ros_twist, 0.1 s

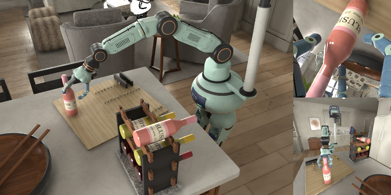R 801 -122 156, 63 -11 -77, 6 99 -10, 85, tips 0 -51 147, 44 25 147, -44 25 147. Base. Camera 928 1061 954, -33 -73 -60, -90 43 -2

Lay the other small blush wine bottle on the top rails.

twist: {linear: {x: 0.045, y: -0.010, z: -0.049}, angular: {x: 0.00, y: 0.00, z: 0.00}}
gripper: {position: 0.086}
thumb: {thumb_x: 0.000, thumb_y: 0.000, thumb_z: 0.000}
index: {index_x: 0.000, index_y: 0.000, index_z: 0.000}
middle: {middle_x: 0.000, middle_y: 0.000, middle_z: 0.000}
cmd_vel: {linear: {x: 0.000, y: 0.000}, angular: {z: 0.00}}
